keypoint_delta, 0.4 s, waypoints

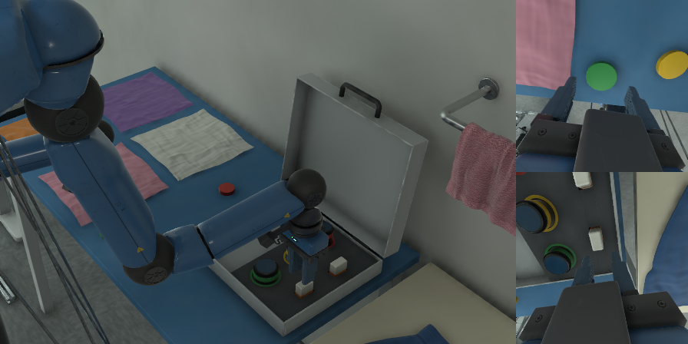R 95 1084 1067, 0 100 1, 63 0 -78, 30. L -351 1136 1311, 0 100 0, 59 0 -81, 76. Base. Camera 1198, 0 61 79, 100 0 0

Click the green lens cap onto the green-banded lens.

R417496361479501531521500464 L499549499 B500500500
